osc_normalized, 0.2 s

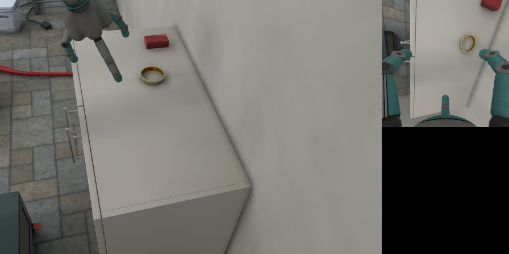R 626 164 171, 30 12 -95, 91 -34 25, 170, tips 0 -95 179, 82 48 179, -82 48 179. Camera 543 -703 812, 28 63 -73, 95 -29 11

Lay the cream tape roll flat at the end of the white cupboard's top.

[0.171, 0.091, -0.053, 0.100, -0.129, -0.091, -0.75, 0.000, 0.014, -0.002, -0.020, -0.014, -0.002, 0.020, -0.014, -0.002]
